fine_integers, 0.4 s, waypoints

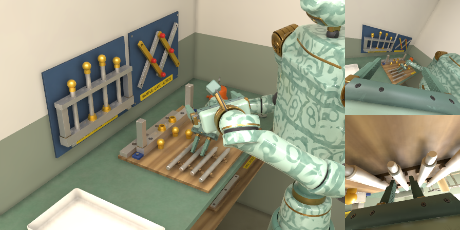R 339 -328 38, 51 49 -71, -69 72 1, 35. L 483 203 564, -4 -98 -19, -98 0 20, 110. Base. Camera 806 1083 1057, -21 -84 -49, -97 25 0
33943,-32846,3823,-8841,22197,3756,3549,48314,20336,56450,14215,-12044,9484,11000,0,0,0

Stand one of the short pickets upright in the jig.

34103,-32741,3350,-8990,22197,3645,3549,48287,20243,56445,14233,-12052,9486,11000,0,-2,5
